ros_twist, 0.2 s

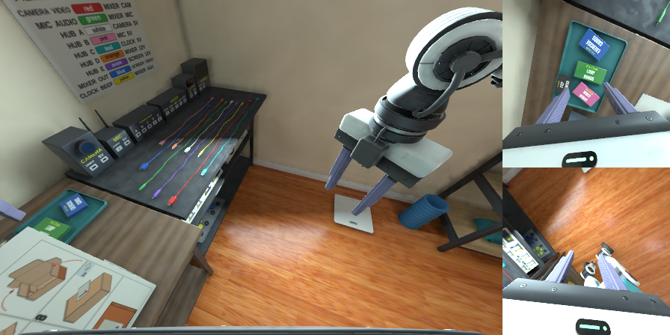R 349 -199 1053, 0 0 -100, -87 -50 0, 60. L 354 672 940, 1 1 -100, 16 -99 -1, 84. Base. Head 0 47. Camera 150 0 1355, 68 0 -73, 0 -100 0

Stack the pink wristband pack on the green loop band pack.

right_twist: {linear: {x: 0.000, y: 0.000, z: 0.000}, angular: {x: 0.00, y: 0.00, z: 0.00}}
right_gripper: {position: 0.060}
left_twist: {linear: {x: -0.172, y: 0.002, z: -0.061}, angular: {x: -0.02, y: -0.01, z: 1.84}}
left_gripper: {position: 0.073}
cmd_vel: {linear: {x: 0.000, y: 0.000}, angular: {z: 0.00}}
head: {pan: 0.00, tilt: 0.00}
